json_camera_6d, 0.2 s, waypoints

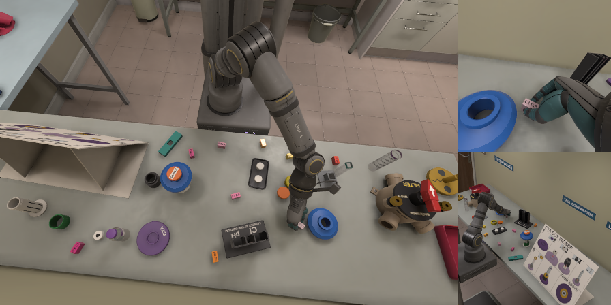R 217 222 633, 34 64 69, -63 70 -34, 3, tips 13 28 104, 13 51 105, 5 37 58. Base. Camera 680, 3 -42 -91
{"arm": {"position": [0.217, 0.222, 0.633], "rotation": [0.697, 0.320, -0.642, -0.632, 0.697, -0.338], "gripper": 0.003, "thumb": [0.013, 0.028, 0.104], "index": [0.013, 0.051, 0.105], "middle": [0.005, 0.037, 0.058]}, "base": [0.000, 0.000, 0.000]}

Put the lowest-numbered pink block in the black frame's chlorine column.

{"arm": {"position": [0.217, 0.222, 0.631], "rotation": [0.697, 0.320, -0.642, -0.632, 0.697, -0.338], "gripper": 0.000, "thumb": [0.014, 0.041, 0.100], "index": [0.015, 0.039, 0.100], "middle": [0.005, 0.037, 0.056]}, "base": [0.000, 0.000, 0.000]}
